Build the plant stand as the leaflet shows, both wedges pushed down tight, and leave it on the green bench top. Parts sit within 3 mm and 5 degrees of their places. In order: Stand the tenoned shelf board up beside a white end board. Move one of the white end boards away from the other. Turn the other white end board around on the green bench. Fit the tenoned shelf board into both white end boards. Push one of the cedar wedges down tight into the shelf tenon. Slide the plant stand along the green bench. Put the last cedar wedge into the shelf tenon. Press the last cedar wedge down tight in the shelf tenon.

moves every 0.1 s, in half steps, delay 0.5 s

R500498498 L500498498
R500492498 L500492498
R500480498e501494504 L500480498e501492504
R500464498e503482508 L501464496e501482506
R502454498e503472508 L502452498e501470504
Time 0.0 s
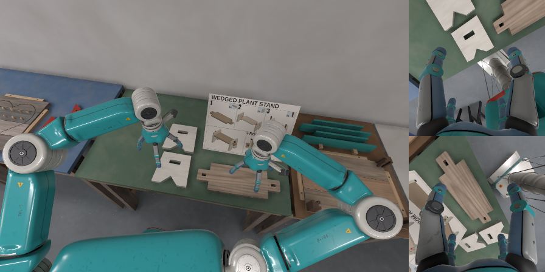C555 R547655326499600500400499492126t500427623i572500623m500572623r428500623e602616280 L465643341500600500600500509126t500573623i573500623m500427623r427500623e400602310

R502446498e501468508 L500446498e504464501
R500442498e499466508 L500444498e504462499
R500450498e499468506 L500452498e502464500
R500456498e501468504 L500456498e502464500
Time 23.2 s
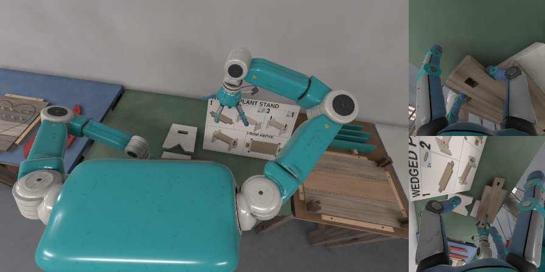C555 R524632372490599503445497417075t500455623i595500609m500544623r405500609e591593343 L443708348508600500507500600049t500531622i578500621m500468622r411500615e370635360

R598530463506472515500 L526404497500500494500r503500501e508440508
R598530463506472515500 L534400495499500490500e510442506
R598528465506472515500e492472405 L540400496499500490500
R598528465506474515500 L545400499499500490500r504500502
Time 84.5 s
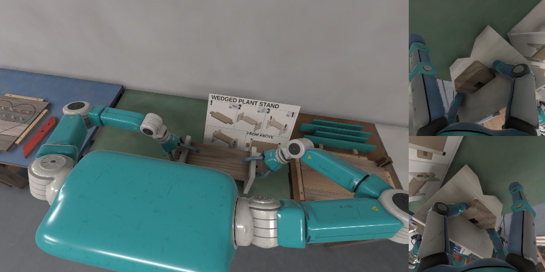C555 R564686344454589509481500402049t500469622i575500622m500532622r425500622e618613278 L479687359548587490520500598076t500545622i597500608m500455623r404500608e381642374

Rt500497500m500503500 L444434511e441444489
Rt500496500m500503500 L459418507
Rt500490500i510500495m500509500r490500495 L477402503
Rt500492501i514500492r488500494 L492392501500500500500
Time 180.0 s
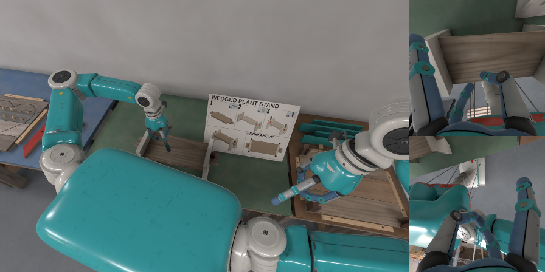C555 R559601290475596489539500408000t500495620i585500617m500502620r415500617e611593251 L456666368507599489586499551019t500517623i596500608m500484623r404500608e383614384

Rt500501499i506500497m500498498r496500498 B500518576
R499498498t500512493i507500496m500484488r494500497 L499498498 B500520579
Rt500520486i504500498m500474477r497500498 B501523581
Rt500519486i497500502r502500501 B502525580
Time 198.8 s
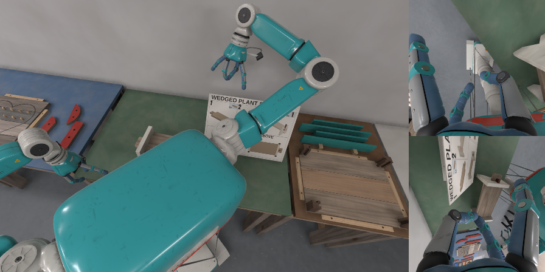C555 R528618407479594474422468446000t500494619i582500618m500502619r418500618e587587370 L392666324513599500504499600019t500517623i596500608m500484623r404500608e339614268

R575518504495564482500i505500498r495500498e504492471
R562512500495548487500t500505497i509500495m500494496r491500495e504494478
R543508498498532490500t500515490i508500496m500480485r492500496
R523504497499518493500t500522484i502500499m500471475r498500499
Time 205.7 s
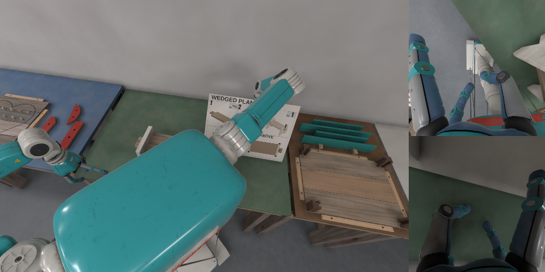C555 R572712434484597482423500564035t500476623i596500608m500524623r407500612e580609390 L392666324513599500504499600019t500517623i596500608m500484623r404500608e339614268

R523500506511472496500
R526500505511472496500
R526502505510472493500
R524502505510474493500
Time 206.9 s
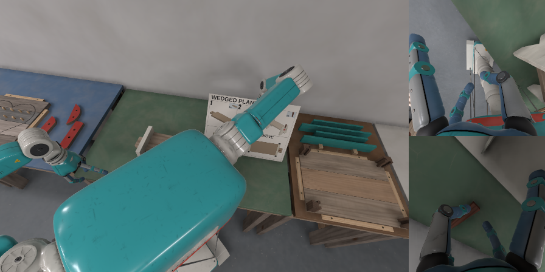C555 R584708438498600494403499523035t500476623i596500608m500524623r407500612e582605387 L392666324513599500504499600019t500517623i596500608m500484623r404500608e339614268

R499510493495516502500
R500516491493518501500
R500518491495516502500
R501522494497510501500
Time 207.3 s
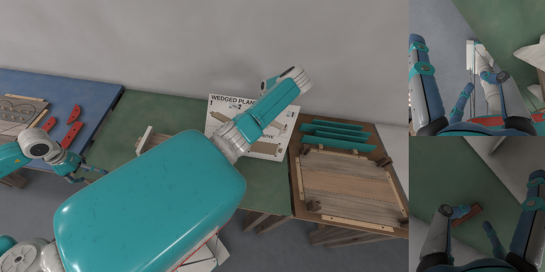C555 R585708438498600495402500520035t500476623i596500608m500524623r407500612e582605387 L392666324513599500504499600019t500517623i596500608m500484623r404500608e339614268

R501524498
R500516500
hold
R501502498
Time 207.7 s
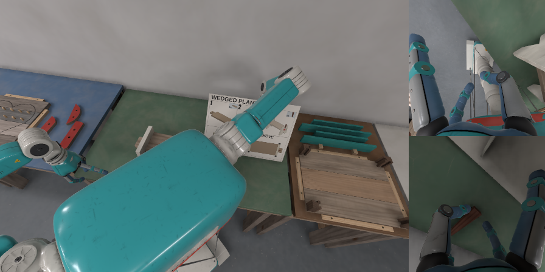C555 R584712436497600491405500531035t500476623i596500608m500524623r407500612e582608388 L392666324513599500504499600019t500517623i596500608m500484623r404500608e339614268

Rt500503500m500496500
Rt500504500m500495500
hold
Rt500504500m500495500
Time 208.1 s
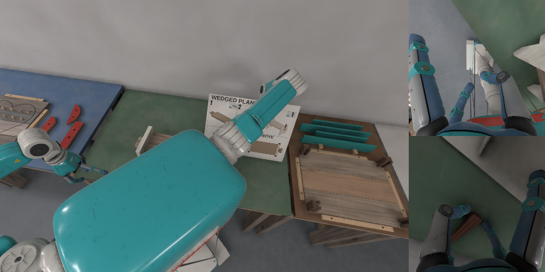C555 R584715436497600491406500533034t500476623i596500608m500524623r407500612e581610390 L392666324513599500504499600019t500517623i596500608m500484623r404500608e339614268

Rt500504500m500495500
Rt500504500m500495500
Rt500504500m500495500
Rt500504500m500495500
Rt500502500m500497500
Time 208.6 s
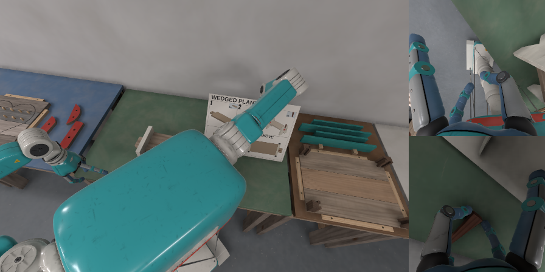C555 R585715436496600491406500533027t500480623i596500608m500520623r407500612e581610390 L392666324513599500504499600019t500517623i596500608m500484623r404500608e339614268

Rt500508496i499500502m500486493r498500498
Rt500517490i497500503m500474483r500500499
Rt500523484i495500504m500466474r503500502
R498500499500502500500i495500504m500468475r504500503
R496500498499506502500t500522485i495500504m500468475r504500503
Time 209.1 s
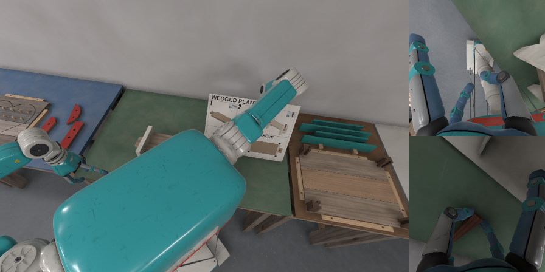C555 R584715436496600491406499533019t500484623i596500608m500516624r407500612e581610389 L392666324513599500504499600019t500517623i596500608m500484623r404500608e339614268

R496500498499512502500i495500504r504500503
R496500498498514499500t500520488i495500504m500470479r504500503
R496500498498514499500t500522485i494500504m500468475
R496500498499516502500i494500504r504500503e495500506
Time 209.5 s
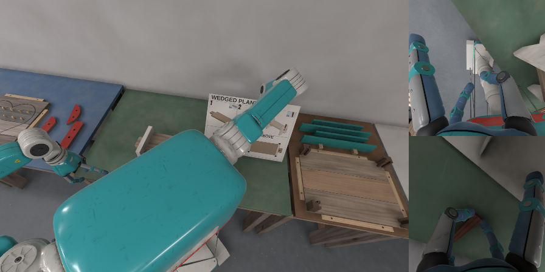C555 R585715436497600491406500533015t500486622i593500611m500514622r410500614e581610390 L392666324513599500504499600019t500517623i596500608m500484623r404500608e339614268

R499500497499516502500i494500503
R498500499500514500500i494500503r505500503
R499500497498514499500
R497500497497516501500i495500503
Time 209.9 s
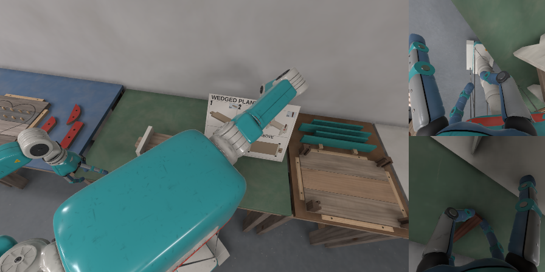C555 R584715436496600491409500541015t500486622i588500615m500514622r411500614e581610389 L392666324513599500504499600019t500517623i596500608m500484623r404500608e339614268

R496500498499516502500i495500502r506500504
R496500498499516502500
R496500498500514500500
R496500498500514500500
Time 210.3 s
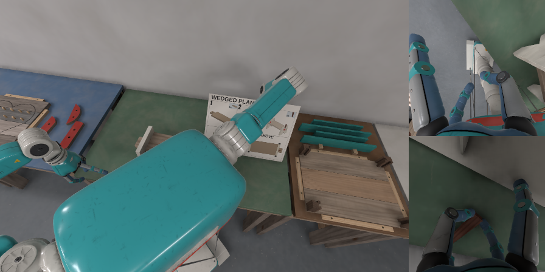C555 R583715436495600492414500552015t500486622i580500620m500514622r411500615e581609390 L392666324513599500504499600019t500517623i596500608m500484623r404500608e339614268

R496500498499516502500
R496500498499516502500
R498500499500514500500
R498500499500514500500
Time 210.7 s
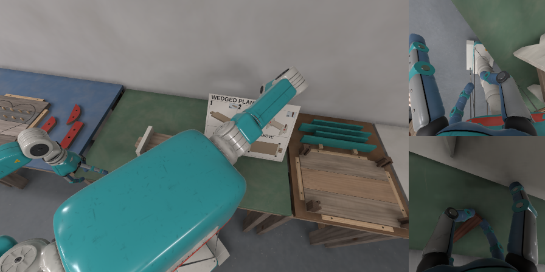C555 R583715436494599492420500560015t500486622i575500622m500514622r411500615e581609390 L392666324513599500504499600019t500517623i596500608m500484623r404500608e339614268

R496500498499516502500
R497500497499516502500
R497500497500516500500
R497500497500514500500
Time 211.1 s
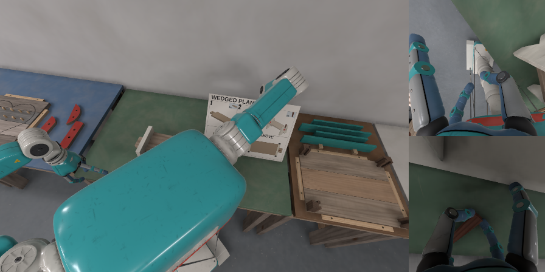C555 R582715436493600493428500570015t500486622i575500622m500514622r411500615e581609389 L392666324513599500504499600019t500517623i596500608m500484623r404500608e339614268

R496500498499514502500t500517490m500474483r504500503
Rt500506497m500490496r501500501
Rt500499500m500501500r501500500
Rt500498500m500502500r499500499
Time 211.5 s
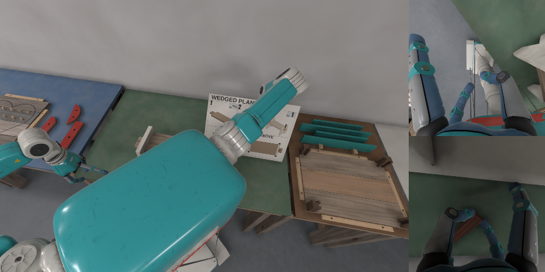C555 R581715436492600494437499577014t500486622i575500622m500514622r411500615e581608389 L392666324513599500504499600019t500517623i596500608m500484623r404500608e339614268

Rt500497500m500503500
Rt500496500m500504500r499500499
Rt500492501i509500495m500508501r498500498
Rt500491501i512500494m500509501r494500495
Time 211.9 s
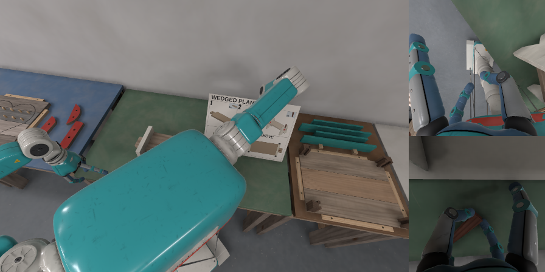C555 R581715436492600495441499581017t500485622i575500622m500515623r410500614e581608389 L392666324513599500504499600019t500517623i596500608m500484623r404500608e339614268

Rt500491502i515500491m500509501r493500494
Rt500492502i511500493m500508501r492500493
R504500502500500500500t500493502i508500494r496500496
R514498509501500498500t500498501i507500495m500499500r495500496
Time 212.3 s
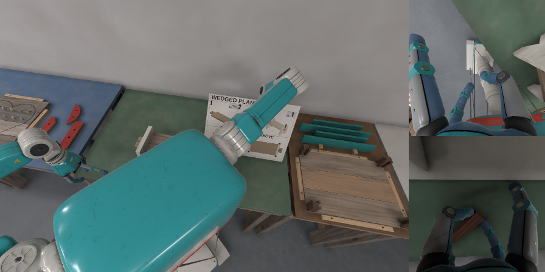C555 R581715436491599495442499581023t500482622i576500621m500518622r412500615e581608389 L392666324513599500504499600019t500517623i596500608m500484623r404500608e339614268

R526496516503500495500t500506498i503500498m500488496r497500498
R530496521504500495500t500515495i497500502m500478491r500500499
R527496519504500495500t500519491i495500504m500473486r504500503
R519496511t500495502i503500498m500507503r497500497
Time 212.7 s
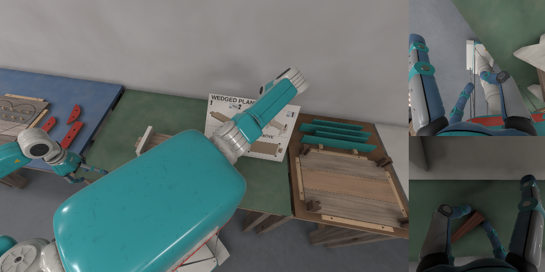C555 R581715436491599495442499581035t500476622i590500613m500525623r408500612e581608389 L392666324513599500504499600019t500517623i596500608m500484623r404500608e339614268

R509498504t500490504m500515507
R504500502t500488505m500519508
Rt500495502m500509503
Rt500500501m500502500
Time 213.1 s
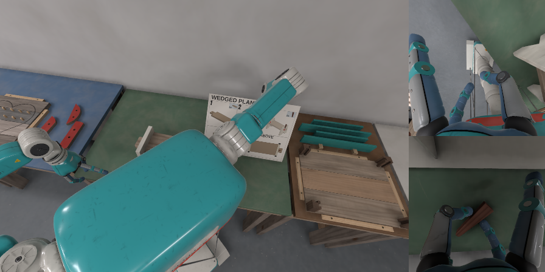C555 R586715439494600496442500581015t500484620i592500612m500512618r407500611e581610390 L392666324513599500504499600019t500517623i596500608m500484623r404500608e339614268

Rt500501499
Rt500501499m500498499 L502496501500498500500t500504500m500496500
R503498499501496498500m500499500 L502494505497490497500t500507500m500493500
R503498499501494498500 L505492509495482491500
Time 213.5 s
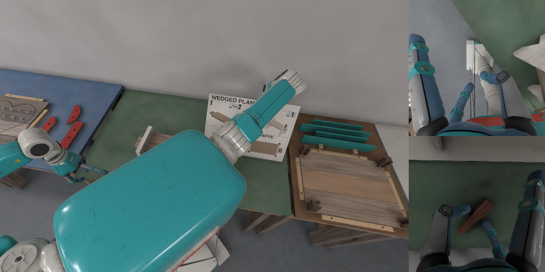C555 R587715440495600497442500581035t500476623i596500609m500525624r404500609e580611390 L392666324513599500504499600019t500517623i596500608m500484623r404500608e339614268

R501500498500492500500 L508490512492474488500
R501500498500492500500t500503500m500496500 L508488517491468487500
Rt500504500m500495500 L508486517489468486500
Rt500504500m500495500 L508486517489468486500
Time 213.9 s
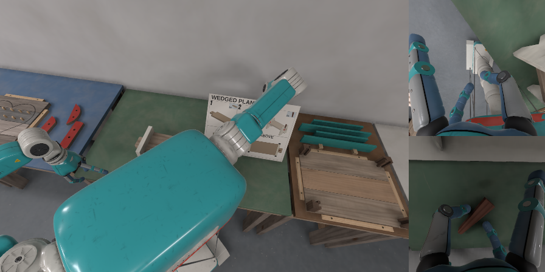C555 R587715440495600497441500581035t500476623i596500609m500524623r404500608e580611390 L392666324513599500503500600023t500518623i596500608m500482623r404500608e339614268

Rt500504500m500495500 L508486517491466487500
Rt500504500m500495500 L507486519491466485500
Rt500504500m500495500 L508488517491466485500
Rt500504500m500495500 L508488517489466486500
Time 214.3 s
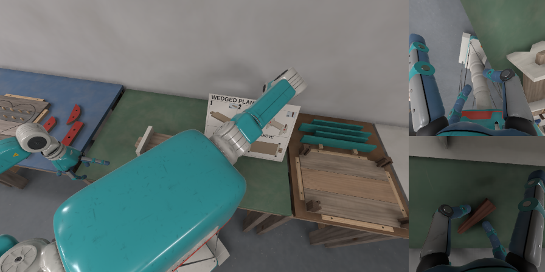C555 R588715440496600497437500578030t500478623i596500609m500522623r404500608e580611390 L394663328524597497480508598033t500523623i596500608m500477624r404500608e339614270

Rt500504501m500495500 L508488517489468486500
Rt500504501m500495500 L508488517491468487500
Rt500505500m500494500 L508488517491466485500
Rt500509495i499500501m500486492r502500502 L508486517491466485500
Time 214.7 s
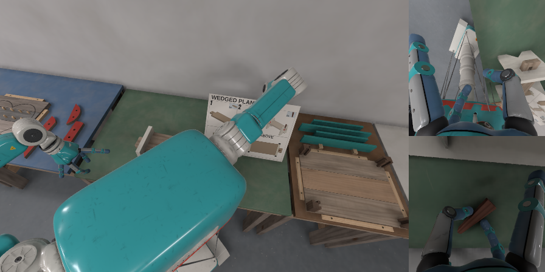C555 R588715440496600497437500578022t500482623i596500609m500517623r404500608e580611390 L395661331534594497460517590033t500523623i596500608m500477624r404500608e339615271

Rt500517488i496500503m500474481r504500503 L508486517489466486500
Rt500524482i495500504m500466471r505500504 L509488515491470487500
Rt500523483i495500504m500468473r505500504 L505492509495482491500
Rt500524483i495500504m500468474r505500504
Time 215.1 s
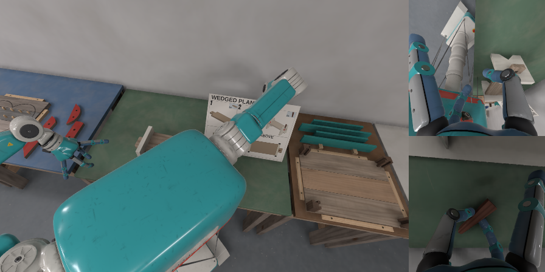C555 R588715440496600497437500578014t500486624i596500609m500514624r404500608e580611390 L397659335545589501440530574033t500523623i596500608m500477624r404500608e339616271

Ri495500504r505500504 L500498500500498500500
Rt500523484i494500504r506500504
Ri494500504r506500504
R500494500i494500504r506500504 L503496499500498500500
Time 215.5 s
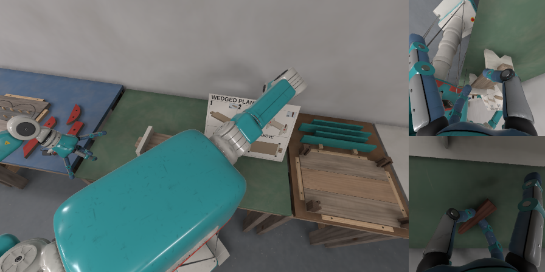C555 R588715440496600497437500578010t500488622i592500612m500511622r408500611e580611390 L399657339552585505430540559033t500523623i596500608m500477624r404500608e339616271

R500472500i494500503r506500503 L505492504496486494500
R499446497r506500503 L508490512492474488500
R495428496499500502500r506500503 L506488516489468486500
R491416496498498504500i496500502r505500502 L508488517489466486500
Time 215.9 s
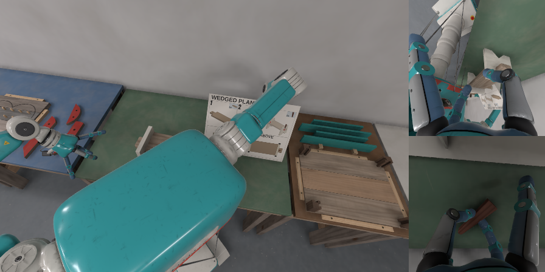C555 R588715440496600497437500578010t500488622i586500616m500511622r414500616e580611390 L398657339553585505429540558033t500523623i596500608m500477624r404500608e339616270

R485404495497498505500 L509486518491466485500
R479394493496500505500 L509488515491468485500
R476390491496500505500 L508488512491468487500
R477390494496500505500 L509488515489466486500
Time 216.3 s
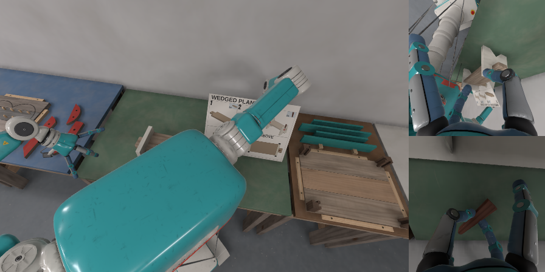C555 R587708440496600497437500578010t500488622i580500620m500511622r421500620e581607388 L400655341557582509425547547033t500523623i596500608m500477624r404500608e339617270

R477392494496500505500e512474464 L508486517489466486500
R475392493496500505500 L508486517491466485500
R472392489 L509486515491466485500
R469394486497500503500 L509488513489468486500
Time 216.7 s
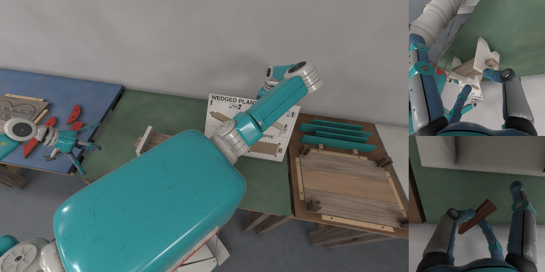C555 R584687439493600495437500578010t500488622i576500622m500511622r425500622e584597381 L401653345562576518422558523033t500523623i596500608m500477624r404500608e339617269

R463398476 L509488515491468487500
R458404467 L508488517491466487500
R446414460499502502500 L509486515491466485500
R435428455497504503500 L509486515491468485500
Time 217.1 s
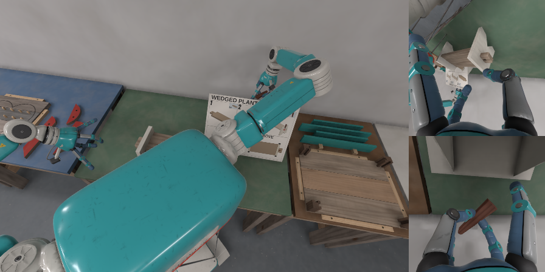C555 R578664438490599492437500578010t500488622i576500622m500511622r425500622e587590373 L403650349564571529426567499033t500523623i596500608m500477624r404500608e339616268

R420456454492508503500 L507488514492472488500
R406480455487512505500 L506490511493476490500
R402494455486516507500 L504494506
R401498452486516507500 L502496501498496499500
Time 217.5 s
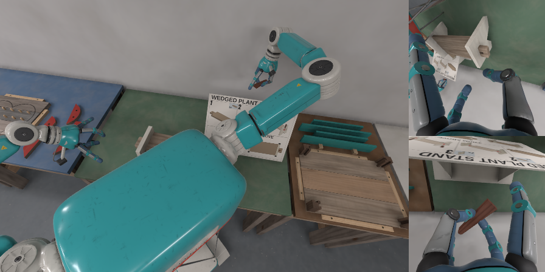C555 R567640431489599492438500578010t500488622i576500622m500511622r425500622e588584364 L405648353563567540438574473033t500523623i596500608m500477624r404500608e339613267

R401498452486516507500
R400498454488516508500
R400500454488516508500
R401500452487516505500
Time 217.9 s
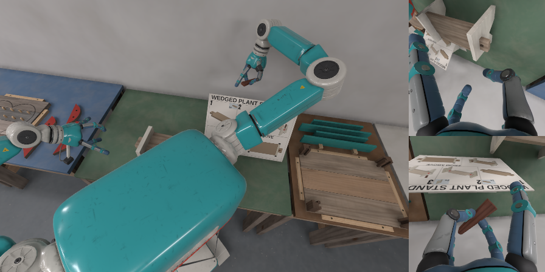C555 R551634423486598486443503582010t500488622i576500622m500511622r425500622e588583363 L406646356560564547449577461033t500523623i596500608m500477624r404500608e339610267

R403498453487516505500
R402498455486516507500
R401500452486516507500
R401504452488516508500
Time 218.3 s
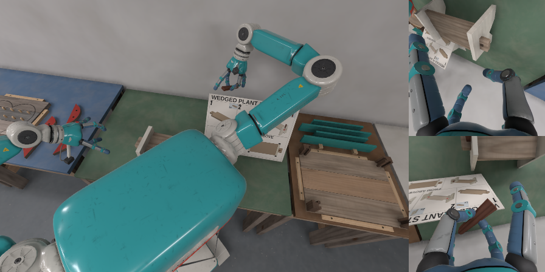C555 R526635411479595479454510588010t500488622i576500622m500511622r425500622e586585368 L406646356560564548449576460033t500523623i596500608m500477624r404500608e339610267

R403508453488516508500
R403510453486516507500
R402512455487516505500e441542570
R404514456489516506500
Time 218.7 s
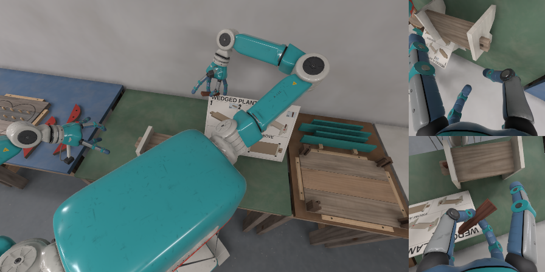C555 R504635401473592472464517592010t500488622i576500622m500511622r425500622e582590380 L406646356560565548449576460033t500523623i596500608m500477624r404500608e339610267

R403516453488516508500
R405518454488516508500
R405518454487516505500 L503498499
R403518453487516505500
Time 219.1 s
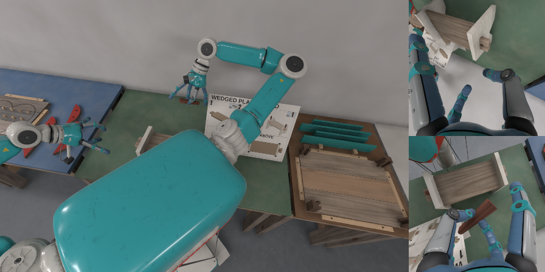C555 R482637391465588467474525593010t500488622i576500622m500511622r425500622e572600395 L406646356560565547449576460033t500523623i596500608m500477624r404500608e339610267

R403518453488516508500
R405516454488516508500e413520526
R405516454489516506500 Le499494497
R405518454489516506500
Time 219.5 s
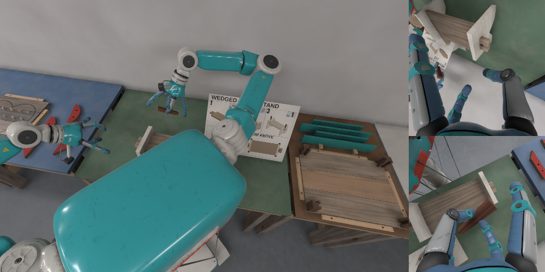C555 R461642381458583464484532593010t500488622i576500622m500511622r425500622e555608407 L406646356560565548449576460033t500523623i596500608m500477624r404500608e339610267

R415526459490514507500
R431534464494510504500
R448538469497504503500
R462540473
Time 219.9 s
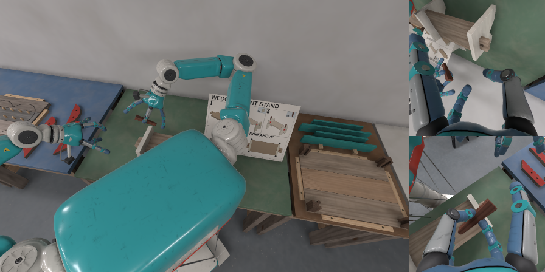C555 R442645373451579462492540591010t500488622i576500622m500511622r425500622e540612413 L406646356560565547449576460033t500523623i596500608m500477624r404500608e339610267

R481526484
R495506496
hold
hold
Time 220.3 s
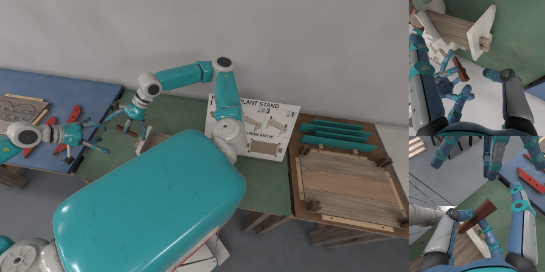C555 R424652364446575461499545589010t500488622i576500622m500511622r425500622e521616415 L406646356560565547449576460033t500523623i596500608m500477624r404500608e339609267

hold
hold
hold
hold
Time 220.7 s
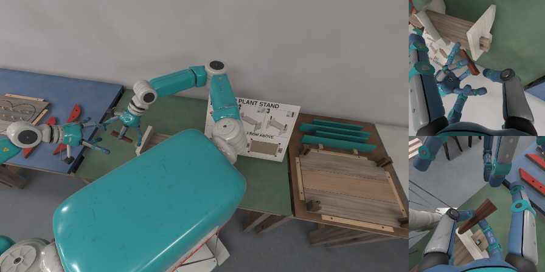C555 R420657362445574461498545589010t500488622i576500622m500511622r425500622e515620414 L406646356560564547449576460033t500523623i596500608m500477624r404500608e339609267

R503498499
hold
hold
hold
